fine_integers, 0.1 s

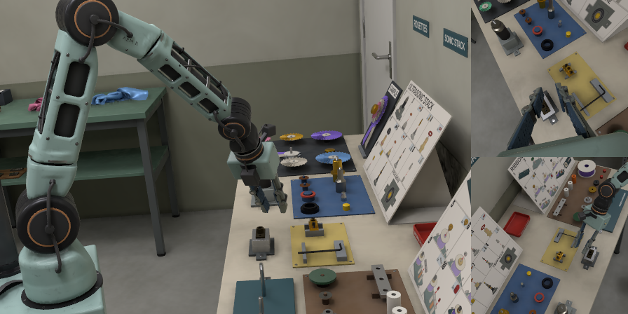R 511 174 102, 34 36 -87, 79 -61 6, 32. Base. Camera 131 -1048 646, 23 92 -31, 96 -27 -10
51100,17370,10219,-25768,-12846,-7192,3192,0,0,0

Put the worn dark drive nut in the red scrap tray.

48716,16708,10419,-25378,-11528,-8438,3192,-2,-5,0
